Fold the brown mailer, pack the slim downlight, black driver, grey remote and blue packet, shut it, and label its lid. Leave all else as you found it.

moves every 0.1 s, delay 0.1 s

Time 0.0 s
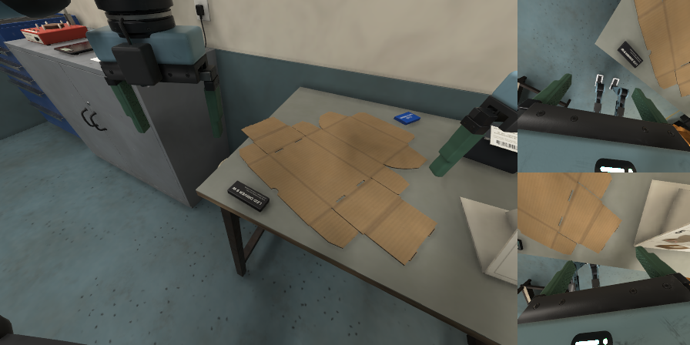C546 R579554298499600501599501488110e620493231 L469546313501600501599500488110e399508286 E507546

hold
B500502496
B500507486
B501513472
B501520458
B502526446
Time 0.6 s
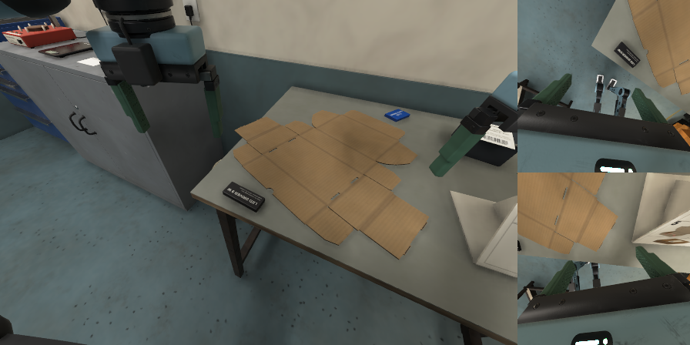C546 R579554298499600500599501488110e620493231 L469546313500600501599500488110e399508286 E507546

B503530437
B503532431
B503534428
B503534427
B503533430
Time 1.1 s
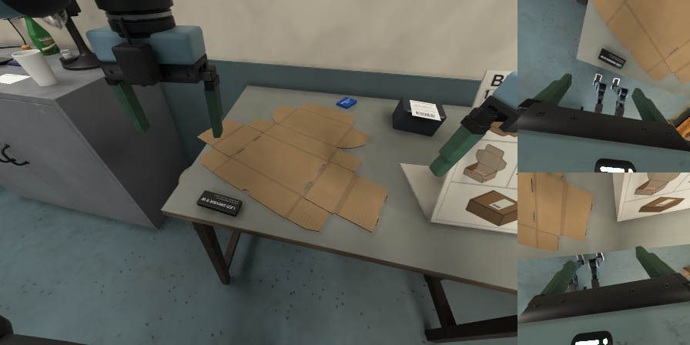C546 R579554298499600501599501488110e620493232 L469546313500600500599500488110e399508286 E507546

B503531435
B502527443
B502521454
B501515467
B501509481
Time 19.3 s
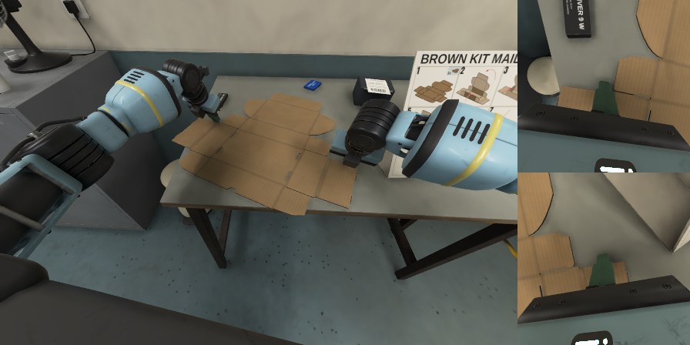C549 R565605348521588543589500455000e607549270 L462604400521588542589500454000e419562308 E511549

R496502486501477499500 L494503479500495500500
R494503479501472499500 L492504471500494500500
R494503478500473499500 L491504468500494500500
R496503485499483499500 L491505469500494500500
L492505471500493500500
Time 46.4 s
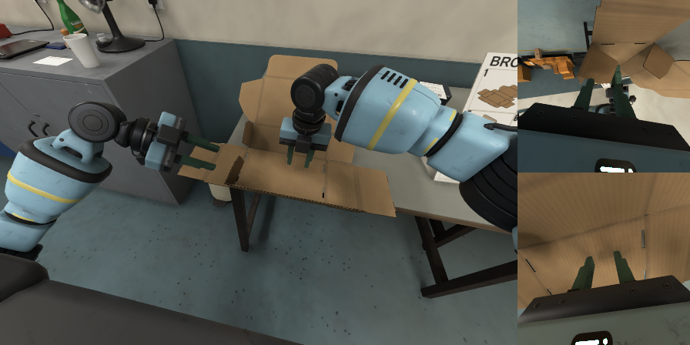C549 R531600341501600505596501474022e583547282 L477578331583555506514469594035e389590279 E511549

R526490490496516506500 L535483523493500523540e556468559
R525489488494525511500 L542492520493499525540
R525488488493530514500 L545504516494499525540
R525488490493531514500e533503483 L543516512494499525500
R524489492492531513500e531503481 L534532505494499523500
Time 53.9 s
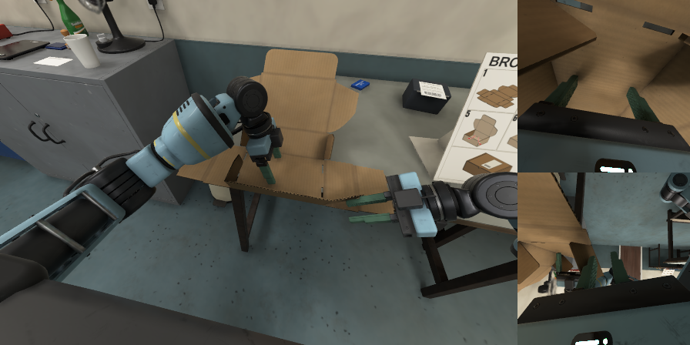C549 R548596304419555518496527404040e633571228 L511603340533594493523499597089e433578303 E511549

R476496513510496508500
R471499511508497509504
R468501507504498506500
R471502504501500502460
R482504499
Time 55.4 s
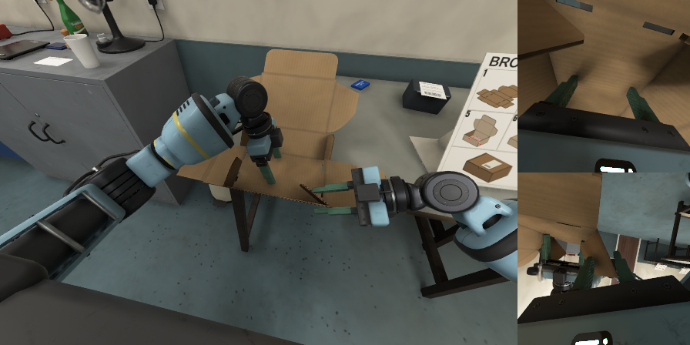C549 R532596308412544520498536407036e626579236 L511603340533594493523499597089e433578303 E511549

R528489495
R531488494
R530492493504499496465
R529501493513496487500e513482484
R527508494521493479500e512480486
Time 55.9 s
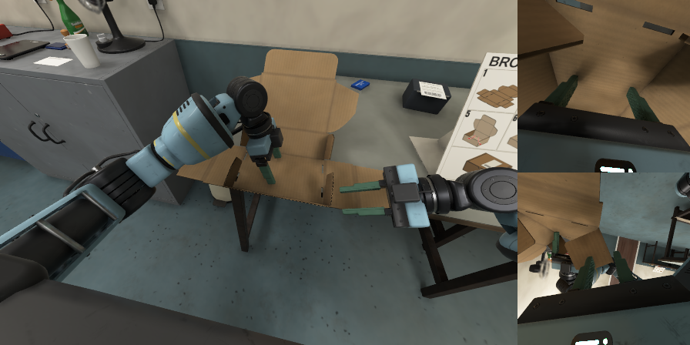C549 R548592304416550522503545411021e633572227 L511603340533594493523499597089e433578303 E511549

R526510494524492476500
R527510494524492475500
R527510495524492475500
R524513496524492476500
R518519497524492476500
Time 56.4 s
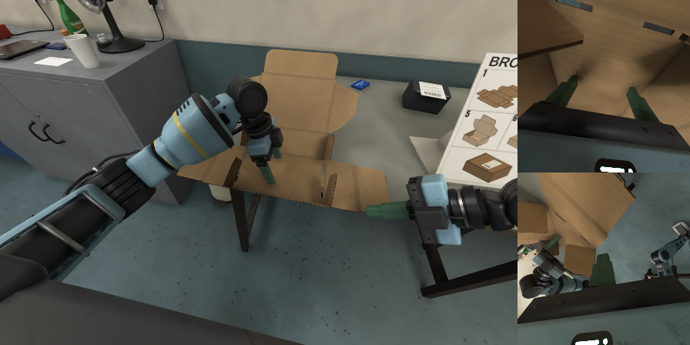C549 R561598301440570538542569441000e638564217 L511604340533594493523499597089e433578303 E511549

R512523499524492476500
R506525500524493476500
R503524503523493477500
R502522507519494481500
R502517512514496486500
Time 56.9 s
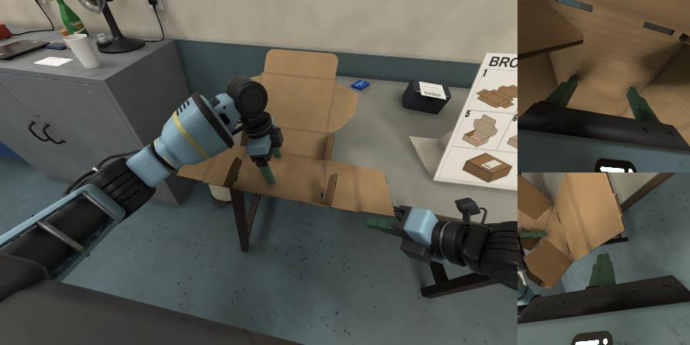C549 R565610301463570561576560477000e638567212 L511604340533594493523499597089e433578303 E511549

R504509519
R505499521502500498500
R504490516e500496511
R500481509
R495472507500500501500
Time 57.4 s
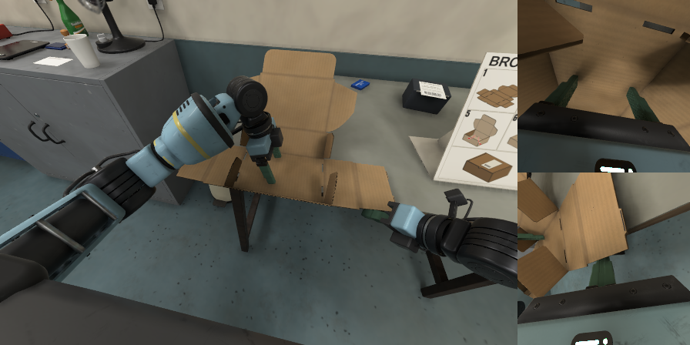C549 R566608309467568565580557482000e637568217 L511603340533594493522499597089e433578303 E511549

R489466506500499503500
R483465506499498507500
R480468507499498510500
R480473507499497511500
R481477506499497510500
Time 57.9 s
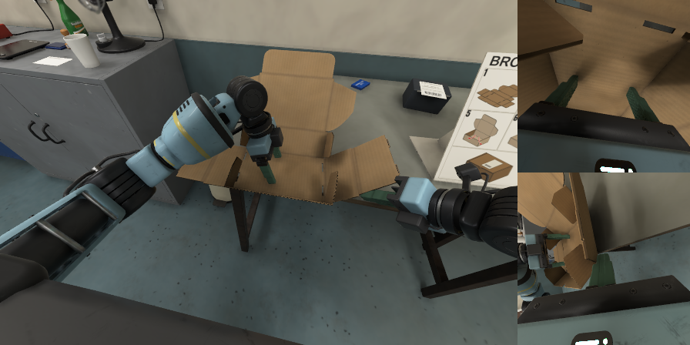C549 R558591311456564563573566484000e636567223 L511603340534594493522499597089e433578303 E511549

R481479505500498510500
R488483503499497511512
R506489499497493513500
R524498501497494511518
R535510511500499504500
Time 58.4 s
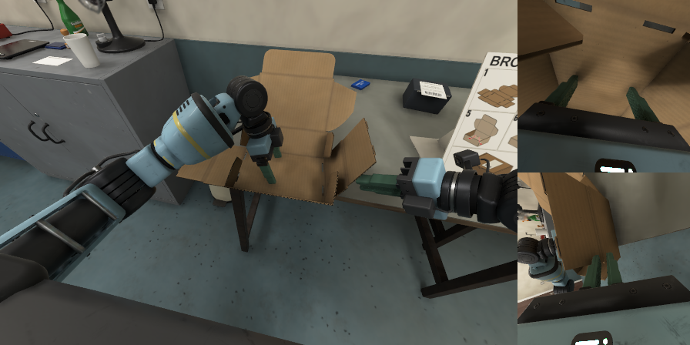C549 R557584313439556557560579486022e637565221 L511603340534594493522499597089e433578303 E511549

R537520522502503498508
R534523528502503496500e498503503
R526520525501502496500
R513511514
hold
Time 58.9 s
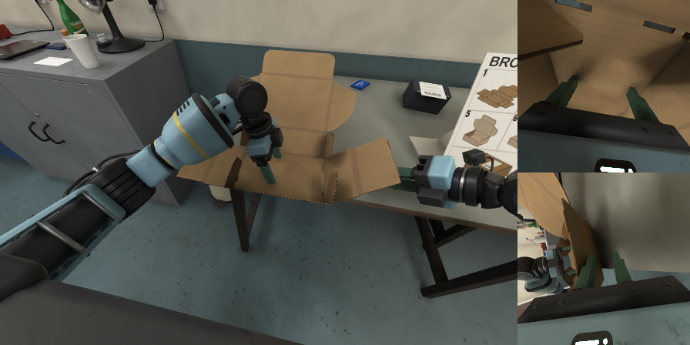C549 R572593323444557560563577486030e636566221 L511603340534594493522499597089e433578303 E511549

R500501500500501500500
hold
hold
hold
L496491499498500495491
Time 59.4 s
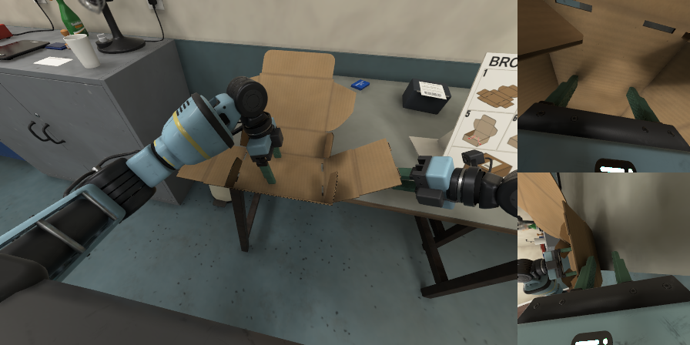C549 R572594323444557561563577486030e636566221 L511603340534594493522499597089e433578303 E511549

L492475499497499489500
L489462500497498486500
R500499500 L489461500496498484530
L490465505494499477500e479506495
L489470510491499469500
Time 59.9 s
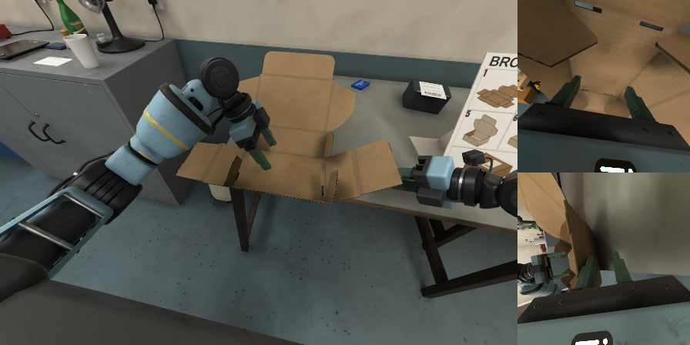C549 R572593323444557561563577486030e636566221 L506586340559580488520500598094e423579302 E511549

L484474512489499464500
L480479512489499463500
L476488510490498463500
L475496508490498466500
L483505505492499479500
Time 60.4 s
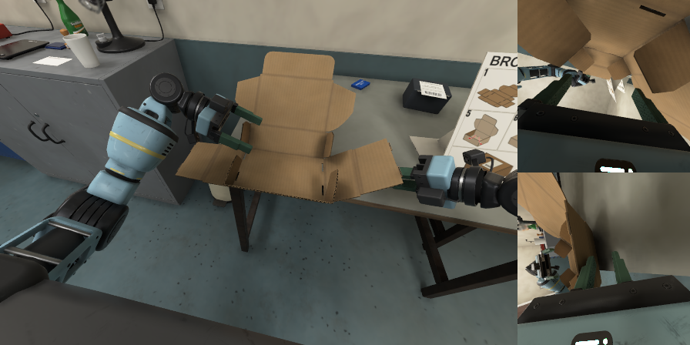C549 R572593323444557561563577486030e636566221 L495577346595525480519506598110e416594291 E511549

L494510500495500492500
L499509492
L498510486500500501500
L498512490503500500500
L500512496507500499490
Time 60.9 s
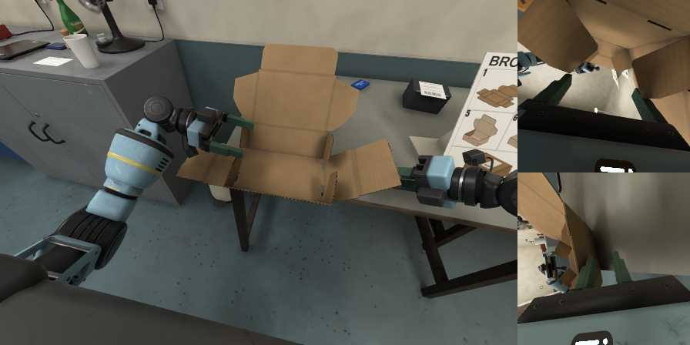C549 R572593323444557561563577486030e636566221 L492580342597517480520503598109e415599286 E511549

L501512500505500500500
L501511500502500501486
L500511499
L500510498501501502489
L500512498501501502500
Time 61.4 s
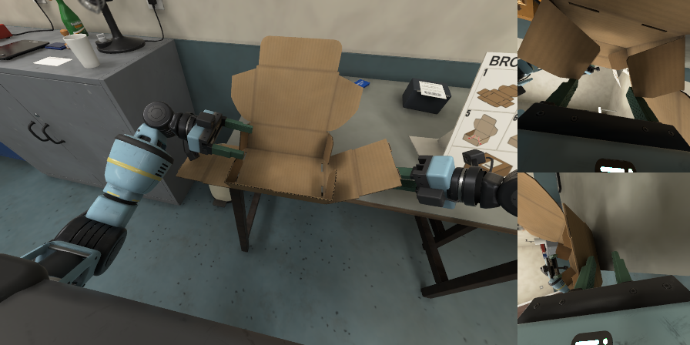C549 R572593323444557561563577486030e636566221 L493581342597516482519497598075e415601285 E511549

L500511498501501501489
L500513498
L500512498500501502488
L500513498
L500512498500501502490
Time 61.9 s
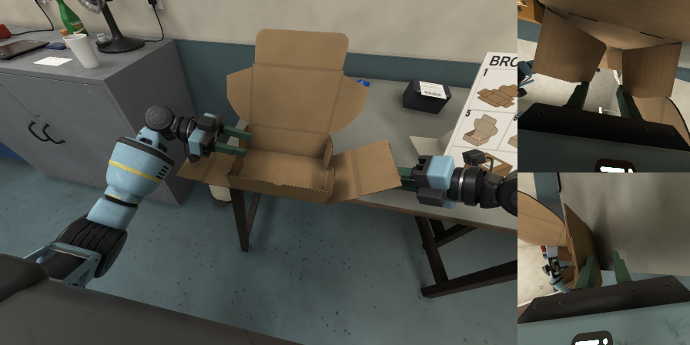C549 R572593323444557561563577486030e636566221 L493583342597515481519497598050e415601284 E511549

L500514497499501503500
L500513498498500503490
L500515498
L500513498499501502487
L500513498
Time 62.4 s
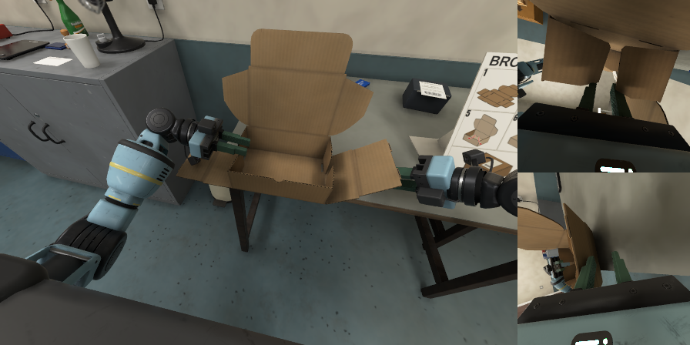C549 R572593323444557561563577486030e636566221 L492586342597516481519499598012e415602283 E511549

hold
L500507499499500502500
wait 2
R487492507498496504525
R474484513497493507540
R466485513497492508500
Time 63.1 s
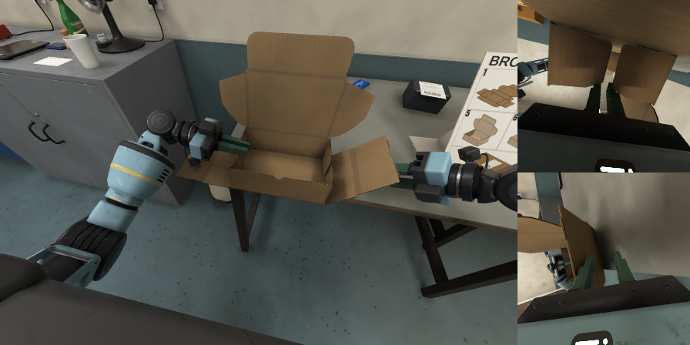C549 R567590326438555556559580487050e634568226 L492586342597516481519499598012e414602283 E511549

R466491510498494508500
R468494508498496506500
R471496507499497504500e490504519
R473497506499498501500
R475498505499499499500
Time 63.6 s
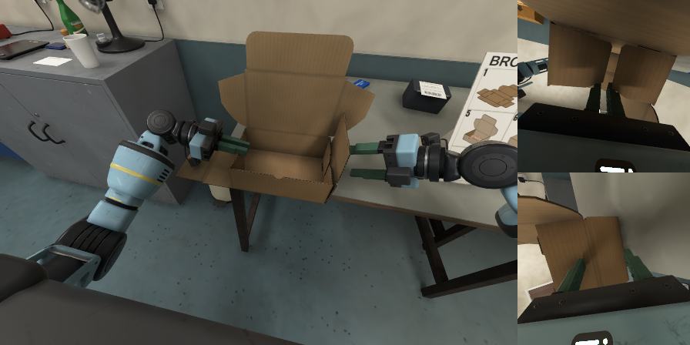C549 R551587330429551550553584489070e628572238 L492586342597516481519499598012e415602283 E511549

R475500505499500496500
R475503505499500492500
R479504504497500484500
R486504502495500476496 L500508499
R491506502494500470500
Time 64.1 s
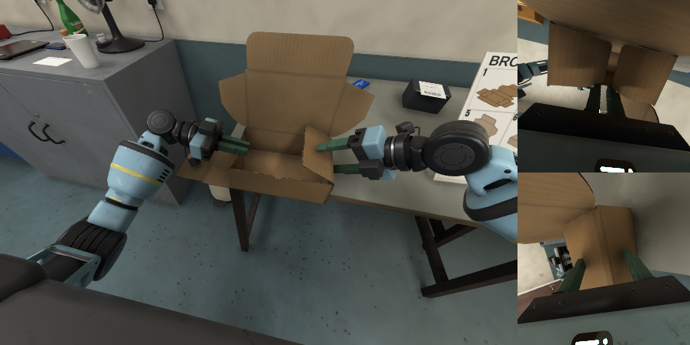C549 R540587332442567547570570486069e622568251 L493586342597516481519499598012e415602283 E511549

R493512502493500466487e473471541
R495518502493501465500e468473540
R497523502493500466479e464479537
R502528505493500468500e464486531
R504530509494500473490e466493525
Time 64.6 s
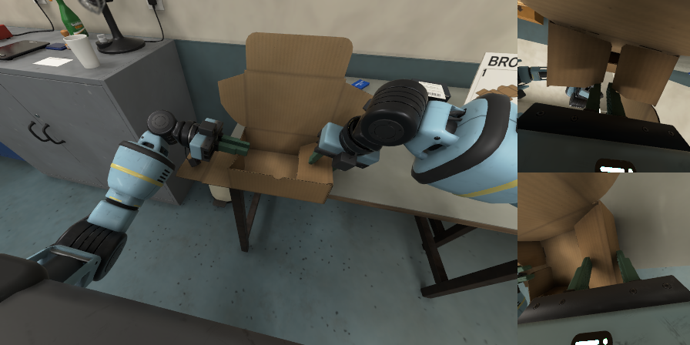C549 R540595333494593537597515480038e605555270 L492587342597517481519499598013e414602284 E511549

R506527513496500484490e478501514
R508521514499500495490e494505503
R509513510503500499471
R513510508507501498500
R512510505505501498500
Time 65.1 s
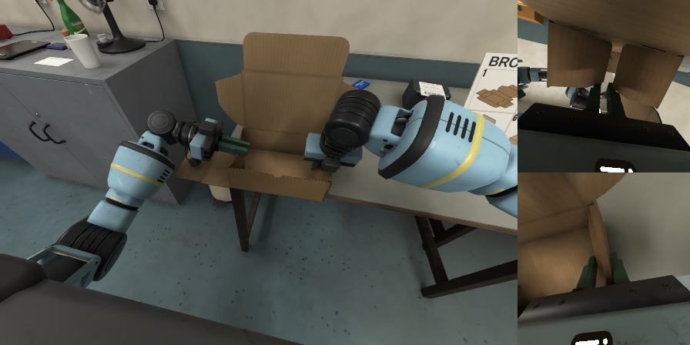C549 R542600337506592538598501481023e602555273 L493587342597516481519499598012e415602284 E511549

hold
hold
hold
R504510504
hold
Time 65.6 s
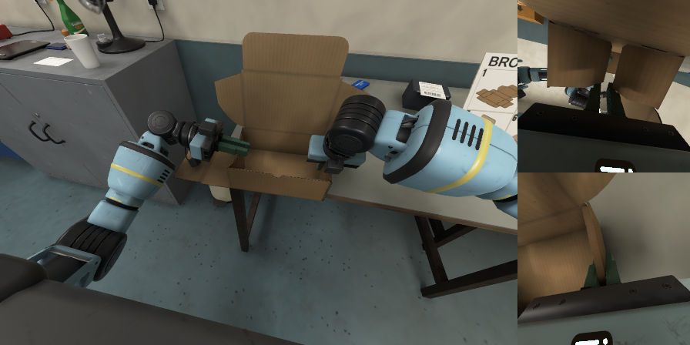C549 R544600337507591540598500481009e603555272 L493587342597516481519499598012e415602284 E511549

R504510505500501499500
R502510511503500499510
R500511517505498499500
R500515514504499499500
R500513505
R501516502501500500492
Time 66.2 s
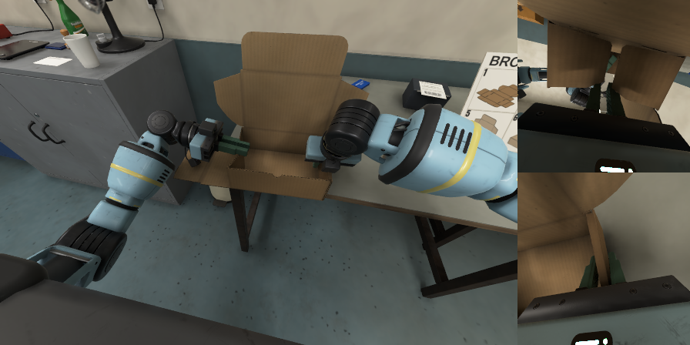C549 R543603341507589544599500483019e602556273 L493587342597516481519499598012e415602283 E511549

R501518501 L500507500
R500520501
R500522501500500500509
R500523501
hold
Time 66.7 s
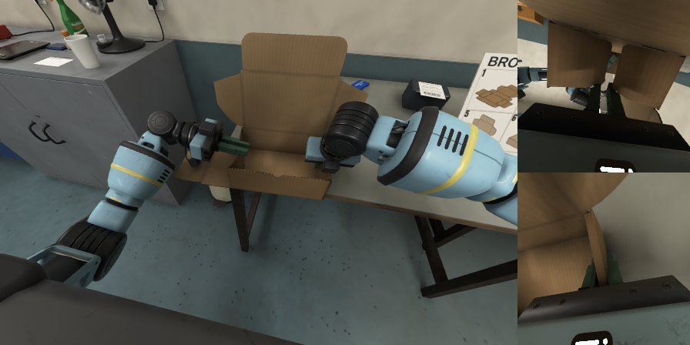C549 R543603341507590543598501483022e602557273 L493587342597516481519499598012e415603284 E511549

R501521502
R501521503503500498500
hold
hold
R501512502
R501504503
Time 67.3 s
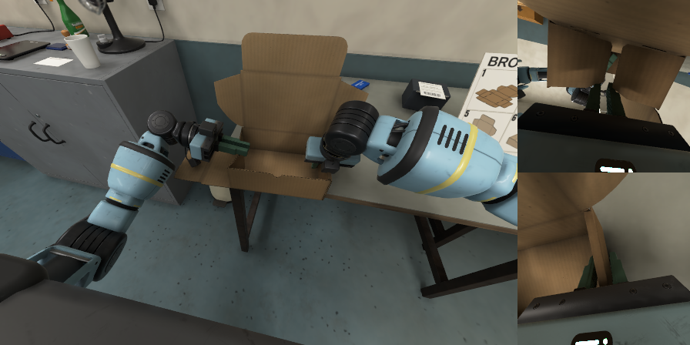C549 R543604341506590542599501483022e602557273 L493587342597516481519499598012e415603284 E511549

R500502503
R500502503503500499491
hold
R500504502501501499493
hold
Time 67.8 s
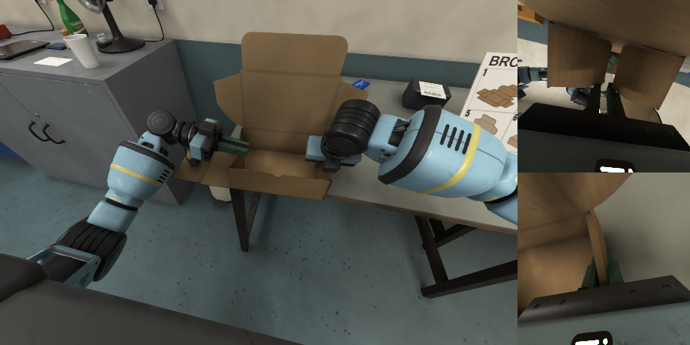C549 R544603341508590543599500483011e602557272 L492587342597516481519499598012e414602283 E511549

R497504502502499500496
hold
R497504502501500500496
hold
hold
L493497501
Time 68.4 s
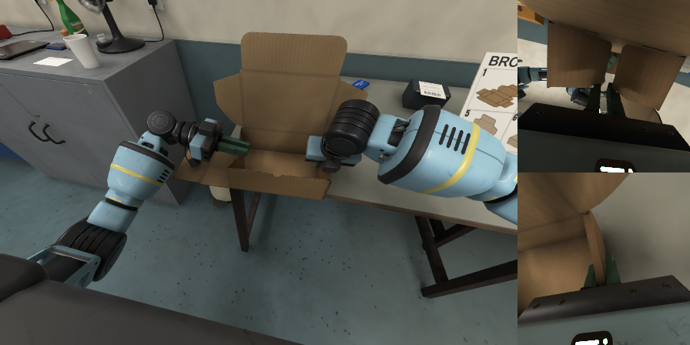C549 R544603341508590543599500483009e601557272 L492587342597516481519499598012e414602283 E511549

L484489502502501502488
L475488499514504506500
L470493495526507512500
L467496494532508514500
L467498494533508514500
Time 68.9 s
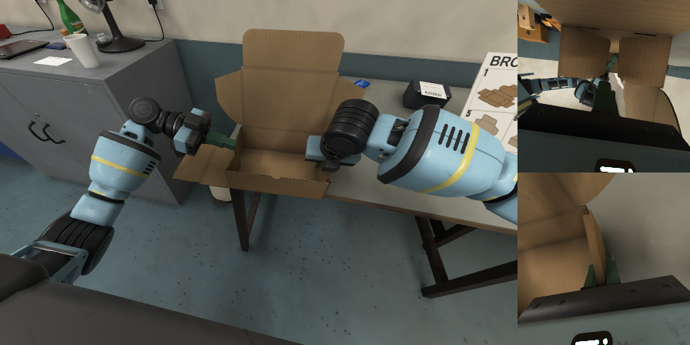C549 R543603341508590543599500483009e601556272 L481582340593533481527477594000e405596285 E511549

L467501492533508514500
L469505489532508515500
L473512485532508515500
L476517483532508514500
L478519482532509514500
